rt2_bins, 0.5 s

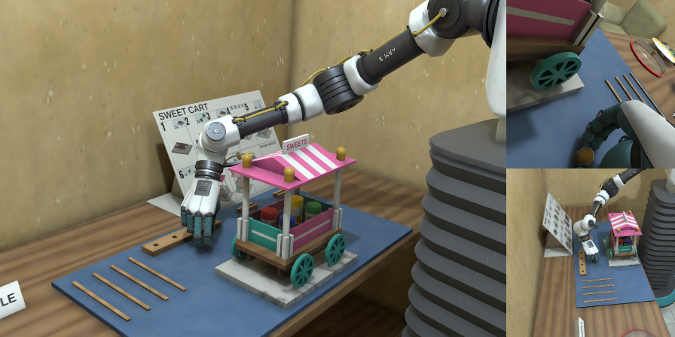R 338 -536 33, 1 0 -100, 77 64 1, 28, tips 15 26 124, 23 69 125, 7 68 125, -10 40 66, -21 39 60. Base. Camera 978 381 617, -60 -72 -34, -77 63 3

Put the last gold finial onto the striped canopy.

0 128 128 126 128 129 127 228 129 138 126 127 123 127 127 122 127 128 128 125 128 128 125 128 128 128
